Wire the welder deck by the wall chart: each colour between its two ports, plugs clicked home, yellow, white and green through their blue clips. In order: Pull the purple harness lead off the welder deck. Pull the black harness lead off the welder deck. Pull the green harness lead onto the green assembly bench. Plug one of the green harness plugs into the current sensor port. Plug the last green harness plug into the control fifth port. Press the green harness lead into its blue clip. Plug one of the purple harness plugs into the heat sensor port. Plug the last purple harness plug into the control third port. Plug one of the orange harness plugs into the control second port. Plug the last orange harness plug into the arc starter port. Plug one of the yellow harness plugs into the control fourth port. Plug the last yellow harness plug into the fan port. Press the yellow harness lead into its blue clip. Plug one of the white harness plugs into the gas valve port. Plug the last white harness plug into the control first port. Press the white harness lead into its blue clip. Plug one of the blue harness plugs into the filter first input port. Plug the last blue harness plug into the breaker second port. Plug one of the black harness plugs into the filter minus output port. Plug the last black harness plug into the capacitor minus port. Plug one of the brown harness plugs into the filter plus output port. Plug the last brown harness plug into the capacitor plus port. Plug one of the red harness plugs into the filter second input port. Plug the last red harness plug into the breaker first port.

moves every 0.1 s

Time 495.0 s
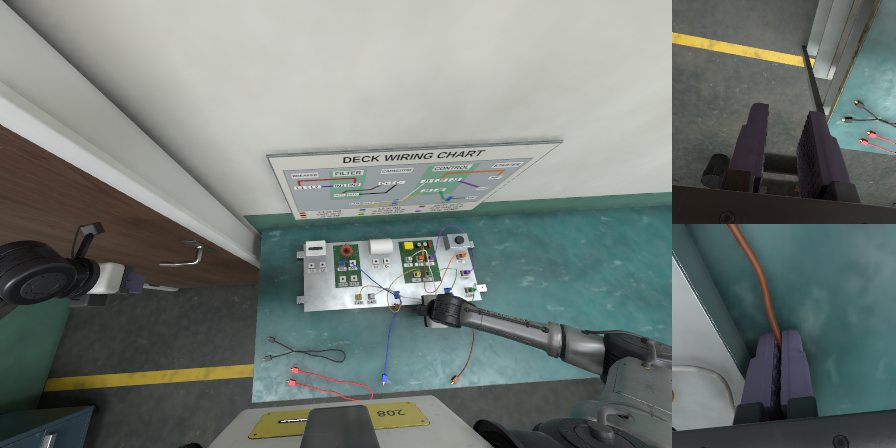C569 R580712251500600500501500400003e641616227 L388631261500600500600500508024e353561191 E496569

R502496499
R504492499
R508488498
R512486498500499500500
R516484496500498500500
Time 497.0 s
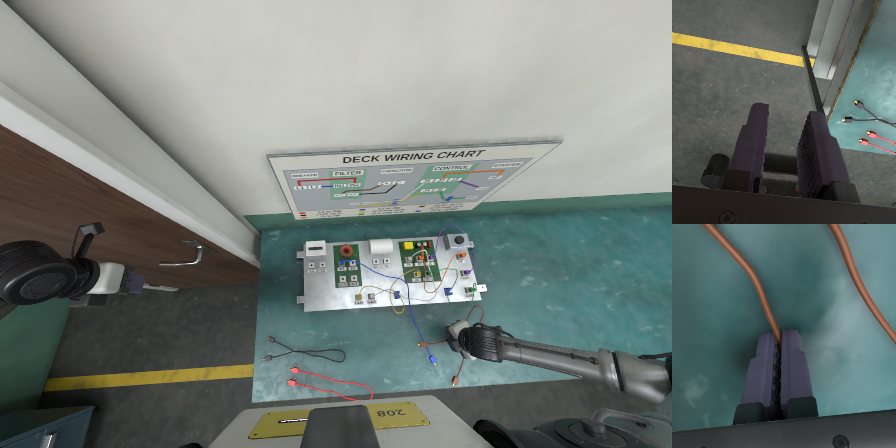C569 R600712231500600500545500411003e650601220 L388631261500600500600500508024e353561191 E496569

hold
R500499500499500501500
R500496500497500505500
R501491500495500510500
R503486500493500515500
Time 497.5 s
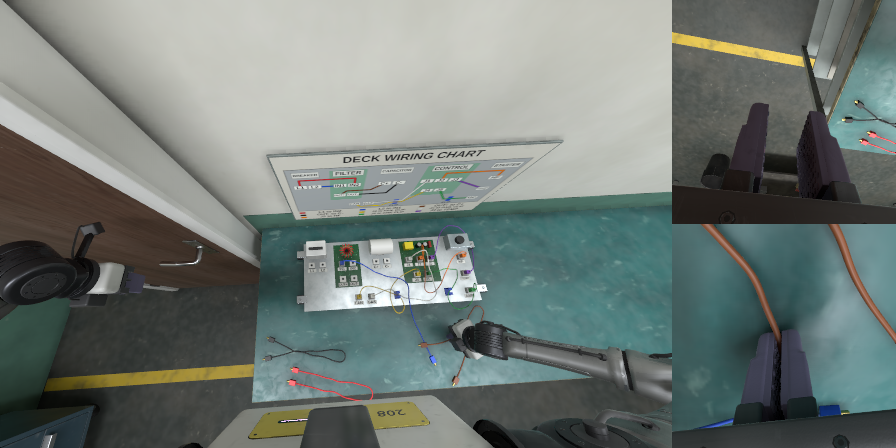C569 R600709231490599495545500411003e651598221 L388631261500600500600500508024e353561191 E496569

R503483500491500519500
R506481503491500518500
R510480505493500515500
R516484506
R522492506500500500500
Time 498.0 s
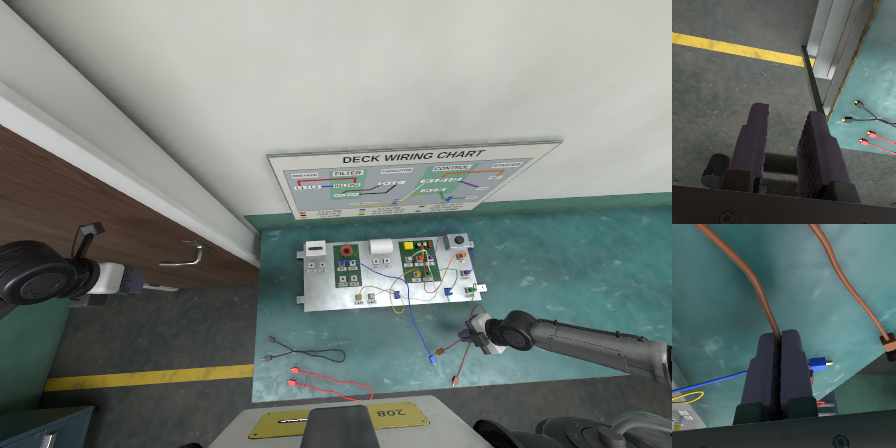C569 R606700233468593484545500411003e654586223 L388631261500600500600500508024e353561191 E496569

R521502506503500493500
R516511505506500487500
R511516503508500484500
R507519502508500484500
R504520502507500486500
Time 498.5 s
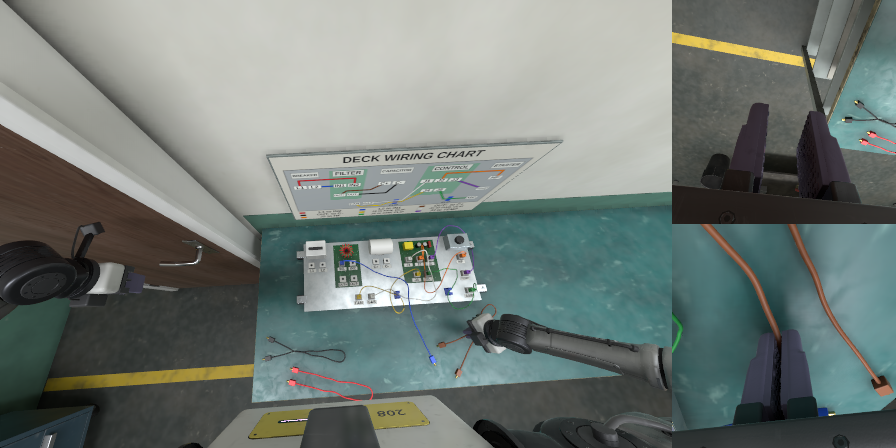C569 R613707235491599495545499411003e654588222 L388631261500600500600500508024e353561191 E496569

R501518502506500489500
R500513501504500492500
hold
hold
R501500500
